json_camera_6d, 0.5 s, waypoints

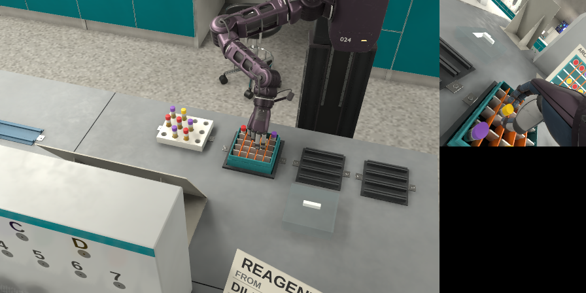R 136 -14 1532, 2 71 70, -28 68 -68, 27, tips 13 19 104, 20 59 105, 5 59 105, -8 34 53, -18 33 49. Base. Camera 1158, -1 -70 -72
{"arm": {"position": [0.136, -0.014, 1.532], "rotation": [0.959, 0.183, -0.218, -0.284, 0.677, -0.679], "gripper": 0.027, "thumb": [0.013, 0.019, 0.104], "index": [0.020, 0.059, 0.105], "middle": [0.005, 0.059, 0.105], "ring": [-0.008, 0.034, 0.053], "little": [-0.018, 0.033, 0.049]}, "base": [0.000, 0.000, 0.000]}

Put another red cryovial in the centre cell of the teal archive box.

{"arm": {"position": [0.074, -0.045, 1.522], "rotation": [0.934, 0.241, -0.263, -0.356, 0.666, -0.655], "gripper": 0.027, "thumb": [0.013, 0.019, 0.104], "index": [0.020, 0.059, 0.105], "middle": [0.005, 0.059, 0.105], "ring": [-0.008, 0.033, 0.056], "little": [-0.018, 0.033, 0.050]}, "base": [0.000, 0.000, 0.000]}
